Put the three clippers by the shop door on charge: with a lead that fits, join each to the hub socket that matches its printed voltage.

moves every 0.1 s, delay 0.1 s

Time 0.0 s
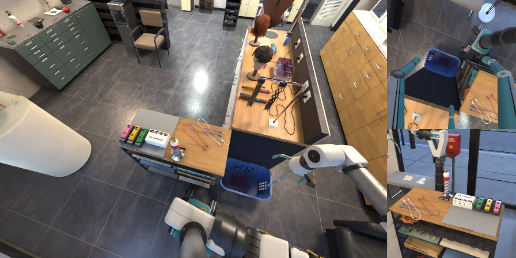C559 R614693293500600500409500542175t500404700i583548700m417548700e629608207 E525559

R498499500
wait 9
B500502504
B500506515
R498498500 B500512530
B499518545
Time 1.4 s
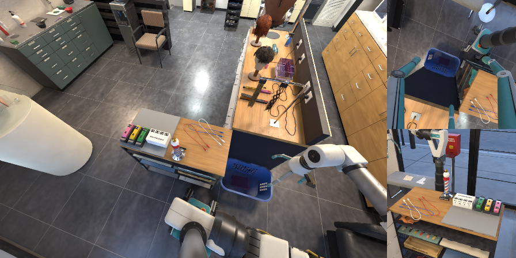C559 R614693294500600500409499542175t500404700i583548700m417548700e627608211 E525559

B498523557
B498527566
B498529571
B498529572
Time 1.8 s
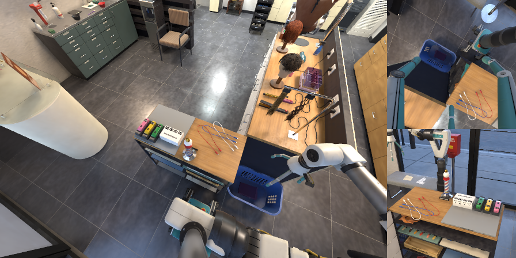C559 R612693294500600500409500542175t500404700i583548700m417548700e626607213 E525559

R499499499 B498527570
B498525565
B499521557
B499517545
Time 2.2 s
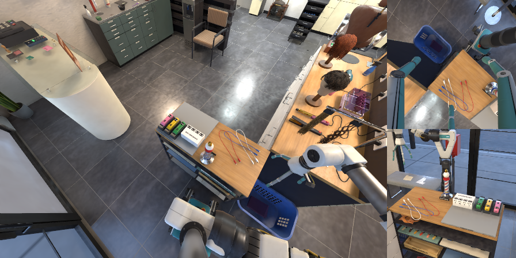C559 R614693293500600500409500542175t500404700i583548700m417548700e629608209 E525559

B499512531
B500506515
B501503509
B503505516
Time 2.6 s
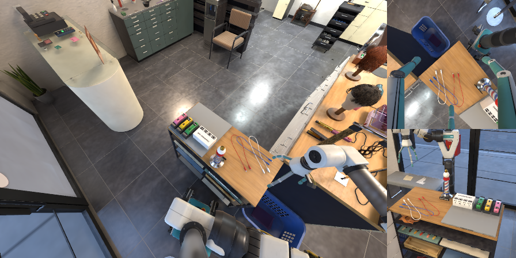C559 R616693292500600500409500542175t500404700i583548700m417548700e631609205 E525559

B505511531
B507517546
B508522558
B510525566
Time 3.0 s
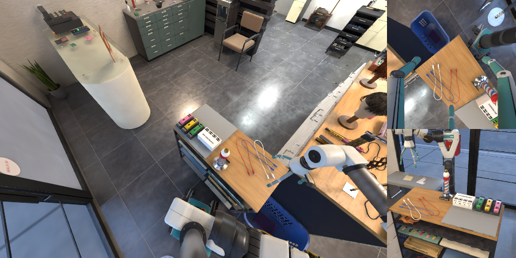C559 R613693294499600500409499542175t500404700i583548700m417548700e625607213 E525559

B510526571
B510526573
B510524570
B510521564
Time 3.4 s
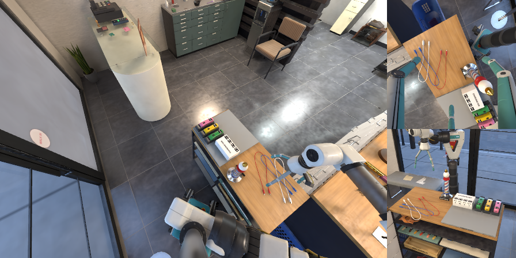C559 R613693294500600499409500542175t500404700i583548700m417548700e628607211 E525559

B508518555
B506514542
B504509528
B502504513
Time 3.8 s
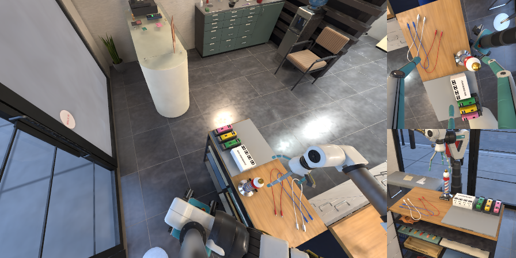C559 R615693292500600500409500542175t500404700i583548700m417548700e630608206 E525559

hold
hold
hold
hold
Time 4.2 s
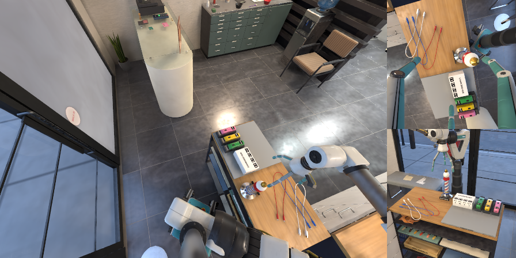C559 R615693293500600500409500542175t500404700i583548700m417548700e630609206 E525559

hold
hold
hold
hold
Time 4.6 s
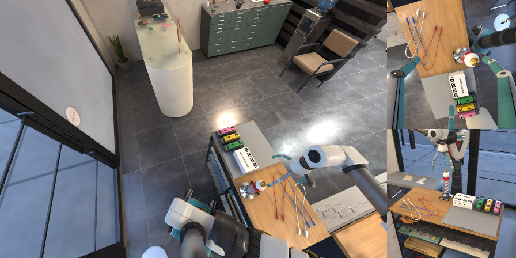C559 R614693293500600500409500542175t500404700i583548700m417548700e629608207 E525559

hold
hold
R498503500e497499498
R498511500e491497499
R498520499e487498500
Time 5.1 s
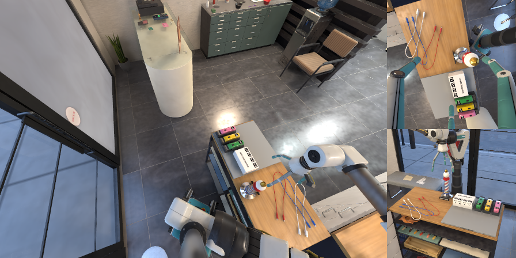C559 R614693293500600500409500542175t500404700i583548700m417548700e627606207 E525559

R498528499e486502502
R499529499e488507502
R499527500e490511502
R499524500e492514501
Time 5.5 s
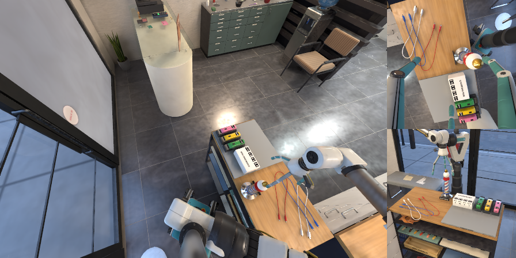C559 R614695292500600500409500542175t500404700i585548699m417548700e622599207 E525559

R499523500e491513501
R499520500i496499502e489512500
R499512500i494499502e488507499
Ri492499503e490502499
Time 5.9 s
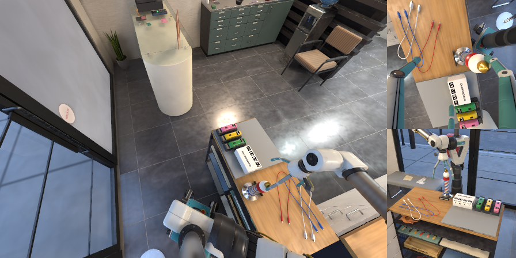C559 R613694289499600500409500542175t500404700i590549697m417548700e617594205 E525559

Ri489498504
Ri487498504
Ri486498505
R499501501i485498505
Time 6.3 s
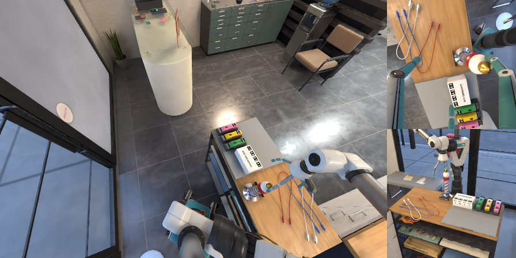C559 R612692288499600499409499541175t500404700i590549697m417548700e615591205 E525559

Ri484498505
Ri482498506 E492500
Ri481497506 E470500
Ri480497506 E438501
Ri478497506 E405502
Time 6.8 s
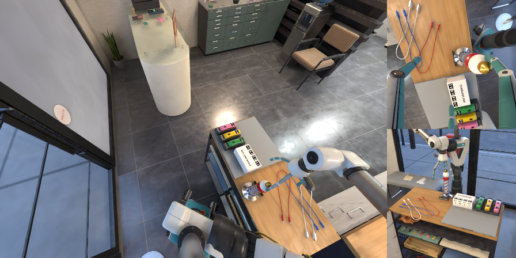C559 R608693295499600499406499535175t500404700i590549697m417548700e616591212 E521559

Ri477497507 E377502
Ri477497507 E359502
Ri476496507 E352502
Ri475495507 E357502
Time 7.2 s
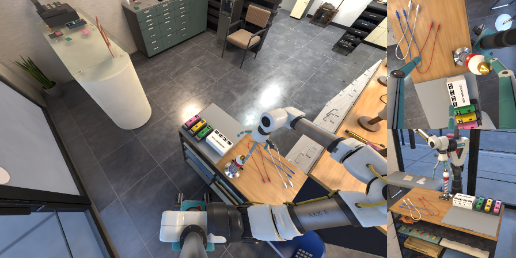C560 R563692342499600498401499484175t500404700i588550698m417548700e611591274 E492560

Ri475495507 E375502
Ri474494507 E403501
Ri474493508 E439501
Ri473492508
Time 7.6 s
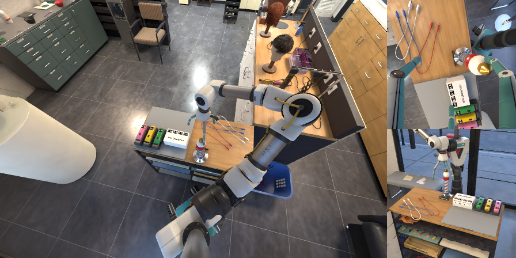C560 R500692359501600498422499437175t500404700i587551698m417548700e576591324 E462560

Ri473492508
Ri472491508
Ri471490508
hold
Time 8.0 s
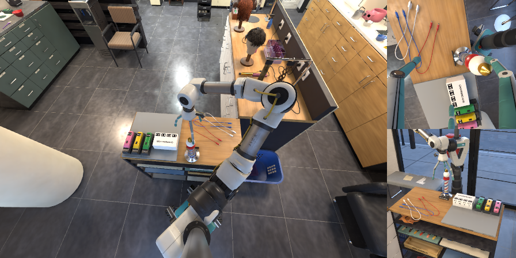C560 R492692359501600497427499432175t500404700i586551698m417548700e569591330 E458560

Ri470489508
Rt500502500i479492507m501499500
Rt500507500i492496503m506497500
R497502502504501502500t500512500i496497502m510494500
R496502501505501505500t500511500i494498503m510495500
R493501501506502507500t500511500i491499504m509495500
R486502503506502509500t500511500m509495500
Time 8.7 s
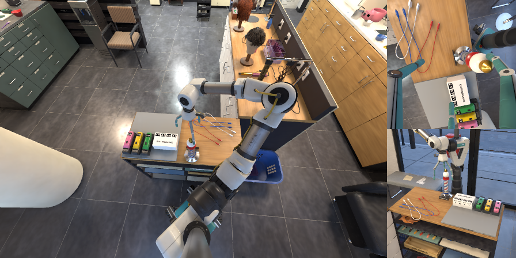C560 R491692359498600499427498432169t500418700i596549695m429541700e572592329 E458560

R477502506507502510500t500511500m509494500
R470502510507501511500t500511500i484499506m509494500
R468501512507502510500t500511500m509494500
R472500512507502508500t500511500m510495500
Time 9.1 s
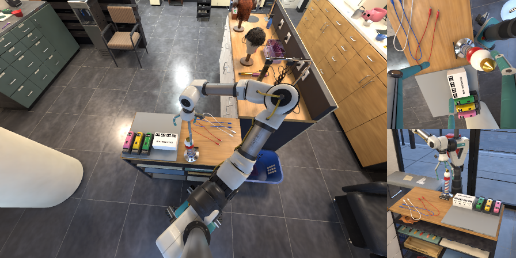C560 R483692362487599504427493432156t500433700i604555690m441534700e572593331 E458560

R478500511506502506500t500511500m510495500
R486501508505501504500t500511500m510495500
Rt500511500m510494500
Rt500512500m510494500
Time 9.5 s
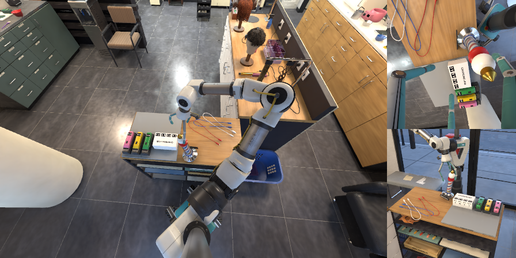C560 R477692365482598508427492432130t500448700i595554694m454527700e570593332 E458560

R499499499t500512500m510494500
Rt500512500m510494500
Rt500512500m511494500
Rt500513500m511494500
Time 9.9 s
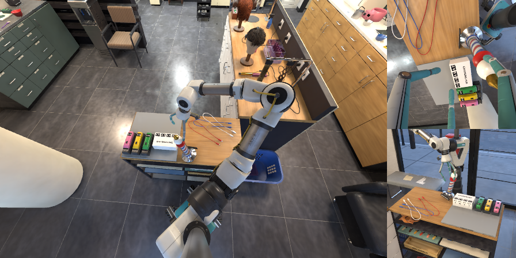C560 R476692365481598509427492432103t500465700i588547698m467519700e570593331 E458560

Rt500513500m511494500
R498498496499502502500t500511500m511493500
R495497494498503504500m509494500e507504500
R492496491496505506500m505497500e508504498
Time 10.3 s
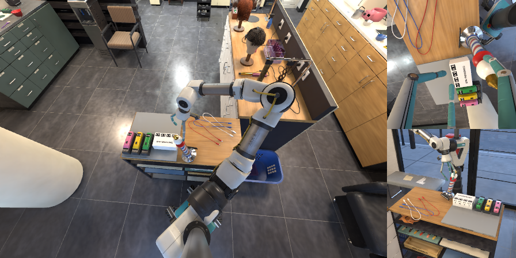C560 R476692365480598509427491432081t500481700i588547699m481511700e571593331 E458560

R488493489494506509500t500507498i486496504m508496497e509503497
R485491488491509512500t500521492i465483507m524486489e512504495
R482487488490511515500t500533485i444471506m539477478e514504494
R480484489488514517500t500532482i439468497m541476473e516505493
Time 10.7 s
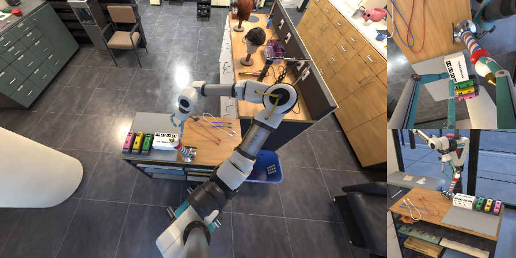C560 R471690361470595503424478440040t500495695i562534705m498503694e573593329 E458560

R479480492487516519500t500523488i466481495m528478481e518506492
R478475497486519521500t500475510i496498497m464516518e520507491
R479471505486522523500i498499498m458520524e522508489
R481468514485526524500t500477509m462517518e523509489
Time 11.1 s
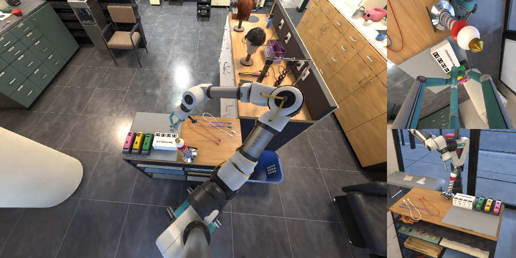C560 R462682359449586497422452461013t500495695i521512702m511499690e578593325 E458560

R486466524485529525500m486504504e524510487
R494465535484533525500e525511487
R504468546483537525500e526513486
R516473556482540524500e527514486
